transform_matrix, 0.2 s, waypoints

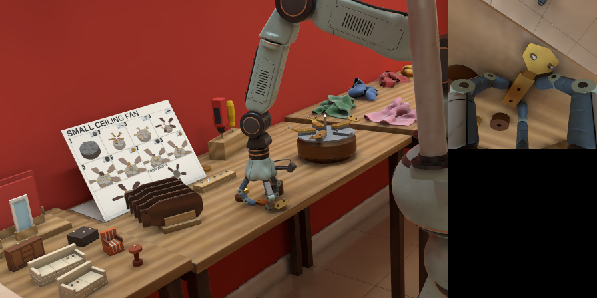R 457 138 0, -1 0 -100, 1 100 0, 48, tips 0 -32 133, 28 16 133, -27 16 133. Base. Camera -505 1228 617, 68 -67 -29, -72 -68 -11
matrix: -1.000 0.008 -0.005 0.457 0.008 1.000 -0.003 0.138 0.005 -0.003 -1.000 0.000; gripper: 0.048; thumb: 0.000 -0.032 0.133; index: 0.028 0.016 0.133; middle: -0.027 0.016 0.133
base: 0.000 0.000 0.000

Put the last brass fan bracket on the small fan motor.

matrix: -1.000 0.008 -0.006 0.457 0.008 1.000 -0.004 0.138 0.006 -0.004 -1.000 -0.001; gripper: 0.042; thumb: 0.000 -0.027 0.133; index: 0.023 0.014 0.133; middle: -0.023 0.013 0.133
